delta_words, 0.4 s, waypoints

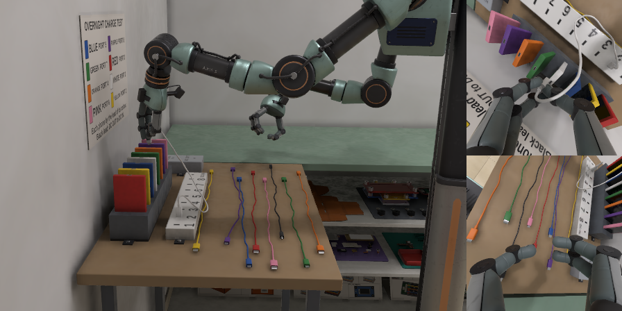R 107 406 1667, -29 78 -56, -83 -49 -25, 22, tips 0 -20 129, 12 19 130, -12 19 130. L -220 317 1318, -22 93 28, 50 36 -79, 0, tips 0 6 143, 12 -10 146, -12 3 143. Base. Camera 1398, 0 27 96, 100 -1 0

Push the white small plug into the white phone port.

R right 21 up 6 tipaway 4 ccw 7 tipleft 5 open 1t500499500i500500500m500500500 L left 20 down 14 away 1 tipaway 0t500474483i500525487m500515491 B500500500
